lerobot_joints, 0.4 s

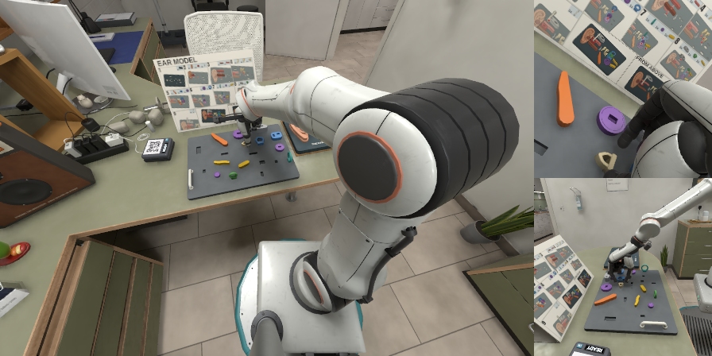R joints -25 5 115 -25 28 18, 589 245 56, 0 1 -100, 97 23 1, 19, tips 21 39 176, 22 96 178, 9 62 105, -14 57 94, -30 55 84. Torso joints 297. Camera 12 157 602, 56 0 -83, 0 -100 0
{"j1.pos": -25.5, "j2.pos": 5.0, "j3.pos": 114.7, "j4.pos": -24.5, "j5.pos": 28.3, "j6.pos": 18.5, "grip.pos": 14, "thumb_x.pos": 21.3, "thumb_y.pos": 38.6, "thumb_z.pos": 176.1, "index_x.pos": 21.5, "index_y.pos": 95.8, "index_z.pos": 177.7, "middle_x.pos": 9.3, "middle_y.pos": 61.9, "middle_z.pos": 104.7, "ring_x.pos": -14.2, "ring_y.pos": 56.8, "ring_z.pos": 93.6, "little_x.pos": -30.4, "little_y.pos": 55.1, "little_z.pos": 84.3, "t1.pos": 297.1}

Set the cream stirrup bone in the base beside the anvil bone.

{"j1.pos": -25.6, "j2.pos": 6.2, "j3.pos": 115.6, "j4.pos": -25.8, "j5.pos": 26.3, "j6.pos": 20.7, "grip.pos": 10, "thumb_x.pos": 20.8, "thumb_y.pos": 42.2, "thumb_z.pos": 176.9, "index_x.pos": 21.2, "index_y.pos": 91.2, "index_z.pos": 178.3, "middle_x.pos": 8.3, "middle_y.pos": 61.8, "middle_z.pos": 105.1, "ring_x.pos": -14.2, "ring_y.pos": 57.6, "ring_z.pos": 93.8, "little_x.pos": -30.1, "little_y.pos": 55.1, "little_z.pos": 84.1, "t1.pos": 297.1}
